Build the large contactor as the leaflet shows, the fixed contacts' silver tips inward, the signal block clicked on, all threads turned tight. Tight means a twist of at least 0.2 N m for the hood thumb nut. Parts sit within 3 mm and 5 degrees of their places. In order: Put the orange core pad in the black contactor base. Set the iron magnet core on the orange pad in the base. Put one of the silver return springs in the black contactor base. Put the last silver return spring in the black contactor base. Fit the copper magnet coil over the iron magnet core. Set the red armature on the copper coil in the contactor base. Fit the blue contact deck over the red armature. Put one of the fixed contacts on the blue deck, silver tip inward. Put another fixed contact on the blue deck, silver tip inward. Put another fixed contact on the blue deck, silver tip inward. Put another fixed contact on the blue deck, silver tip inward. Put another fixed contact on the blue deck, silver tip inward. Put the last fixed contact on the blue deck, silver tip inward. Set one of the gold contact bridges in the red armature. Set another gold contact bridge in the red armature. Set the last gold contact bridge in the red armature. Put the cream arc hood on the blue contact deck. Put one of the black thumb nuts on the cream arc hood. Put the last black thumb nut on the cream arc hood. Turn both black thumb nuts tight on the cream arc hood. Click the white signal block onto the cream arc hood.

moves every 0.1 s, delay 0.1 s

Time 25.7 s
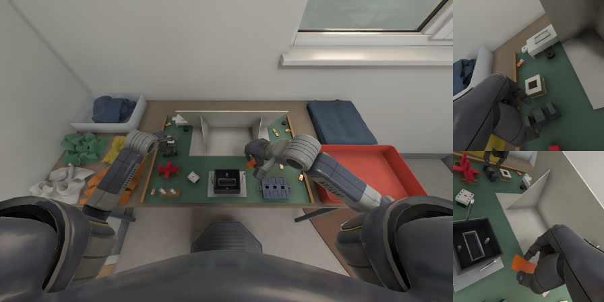C558 R519631316499600501447499585011t515527625i515562625m506544566r490542558l478541553e598613269 L429652347500600500523500403022t515479624i515427625m506457574r490460566l479461560e402618252 E500558

R457507485501522500500
R458518485500523500500
R468531488500523500500e456517503
R479541491501522500500e472514490
R489541495501516500500e486511485
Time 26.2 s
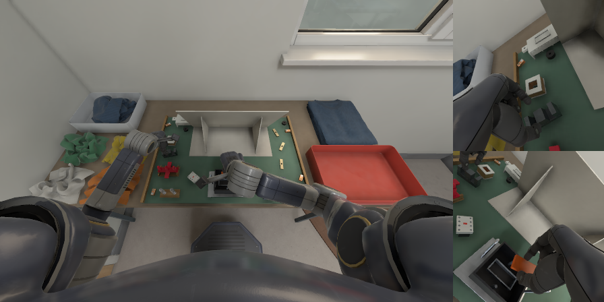C558 R499641309500600501487499599011t515527625i515562625m506544566r490542558l478541553e572624276 L429653347500600500523500403022t515479624i515427625m506457574r490460566l479461560e403618251 E500558

R497535498501510500500e497507487
R501524500
R501515500500501501500
R501507499
R501502499
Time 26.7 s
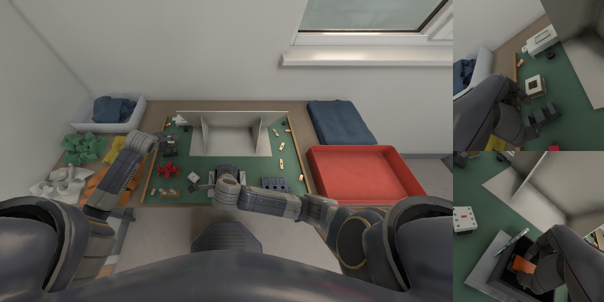C558 R497656308500600501501499600011t515527625i515562625m506544566r490542558l478541553e572626271 L429653347500600500523500403022t515479624i515427625m506457574r490460566l479461560e402619251 E500558

hold
hold
R500500499500501500500
R501502500501503499500
R501504501501504499500
R502504501501502499500
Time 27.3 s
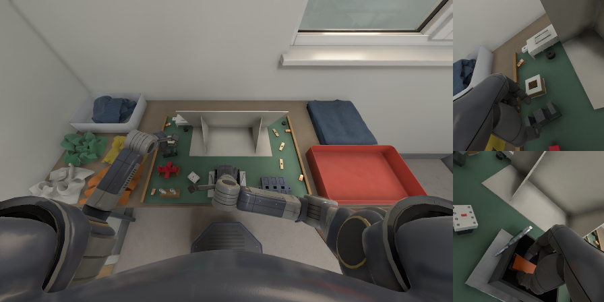C558 R497657308501600502504498600011t515527625i515562625m506544566r490542558l478541553e571627271 L429653347500600500523500403022t515479624i515427625m506457574r490460566l479461560e402619251 E500558

R503503501
R503502501
R502502500
hold
hold
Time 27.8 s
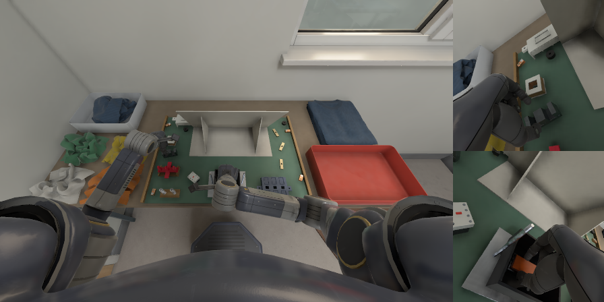C558 R498659309502600502505497600011t515527625i515562625m506544566r490542558l478541553e572627271 L429653347500600500523500403022t515479624i515427625m506457574r490460566l479461560e402619251 E500558

R500500499
hold
hold
Rt500505499i501495499
Rt500501500i500499500
Rt500499500i500501500
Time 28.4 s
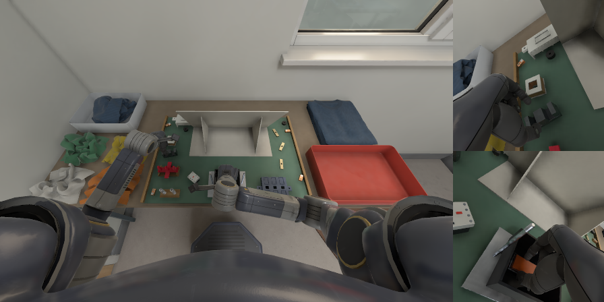C558 R498659309502600503505497600012t515526625i515563626m506544566r490542558l478541553e572627271 L429653347500600500523500403022t515479624i515427625m506457574r490460566l479461560e402619251 E500558

Rt500498500i500502500
Rt500496500i500503500
Ri500506500m500500501r500500501l500500501
Rt500499500m500499503r500500503l500499503
Rm500498504r500500504l500499504
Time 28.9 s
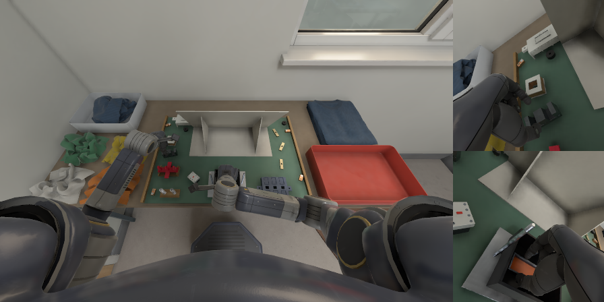C558 R498659309502600502505497600018t515523625i516568626m506544567r490542559l478541554e572627271 L429653347500600500523500403022t515479624i515427625m506457574r490460566l479461560e402619251 E500558

Rm500498504r500500504l500500503
Rt500501500m500499503r500500502l500500502
Rm500500502r500500502l500500502
Rm500501502r500500502
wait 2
Rm500501502r500499501l501499501 L501505499
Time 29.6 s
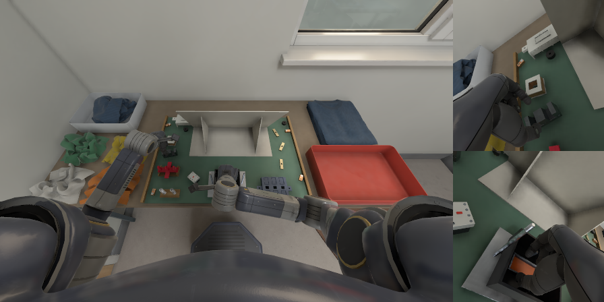C558 R498659309502600502505497600017t515524625i516570626m506542572r490542565l478540558e572627271 L429653347500600500523500403022t515479624i515427625m506457574r490460566l479461560e402619251 E500558

L502510499
L502514499
Rr500499501 L501515499
L501511499
L500507499500499500500t500497501i500504500
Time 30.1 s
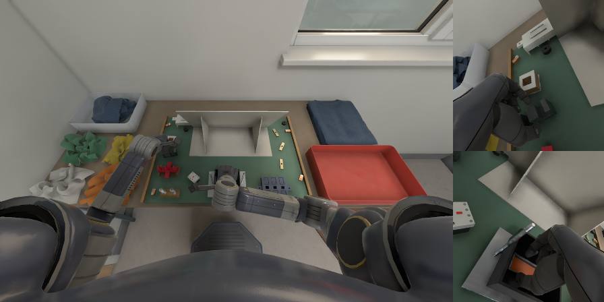C558 R498659309502600502505497600018t515524625i516570626m506543574r490540566l479539559e572627271 L430660347500600500523500403022t515479624i515427625m506457574r490460566l479461560e405621249 E500558

Lt500496501
Li500505500
Lt500495500i500505500
Lt500495500i500505500
Lt500494500i500505500
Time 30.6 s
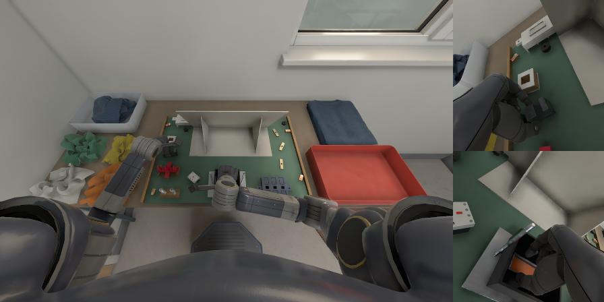C558 R498659309502600502505497600018t515524625i516570626m506543574r490540566l479539559e572627271 L430660347500600500524500403013t515473625i516434626m506457574r490460566l479461560e405621249 E500558

Lt500495500i500505500
Lt500499500i500501500
Lt501492498i501508498m500500499r500500499l500500499
Lt501485495i502515495m500500497r500500497l501500497
R501498499 L501499499t502479493i503520493
R501488499500497500500 L501493499500501500500m500500497r500500497e494496504
R502477499500494500500 L501485499t501479493i503520493m500500497r500500497l501500498
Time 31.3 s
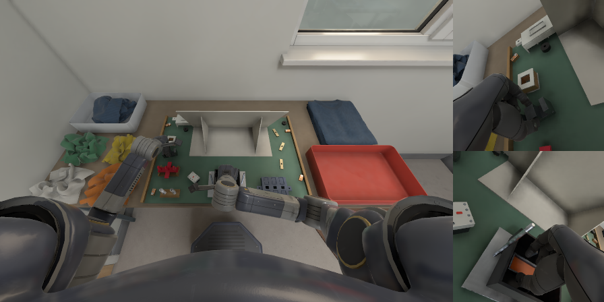C558 R498658309502600502504498600018t515524625i516570626m506543574r490540566l479539559e572627271 L430660347500600500524500403008t515470624i516436625m506456571r490460563l479461557e404620250 E500558

R507465499500490500500 L504473498500501500500m500500497l501500498
R513456499500486500500e515488515 L510462495500502500500m500500497r500500497l500500498
R523453499499483500500e526484513 L520454489500503500500t502480493m500500497r500500497l500500498
R533454500499482500500e535482506 L531453483500504500500
R543460500499482500500e546480492 L541460478500504500500m500500497r500499497l500499498
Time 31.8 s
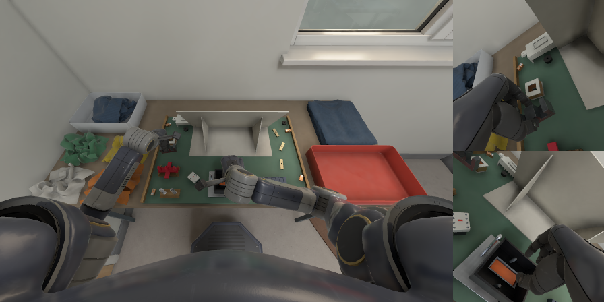C558 R505637309501600502479498598018t515524625i516570626m506543574r490540566l479539559e583620277 L436642344500600500520500402008t515469624i515436625m506456567r490460559l479461554e401616256 E500558

R548468499499482500500e556476480 L547469474500504500500
R551477499499482500500e561470464 L548477473500504501500
R552484499499483500500e556469449 L548483474500503500500m500499498r499499499l500499499
R554489499499483500500 L550487473500503500500
R556492499499482500500 L551490471500504500500
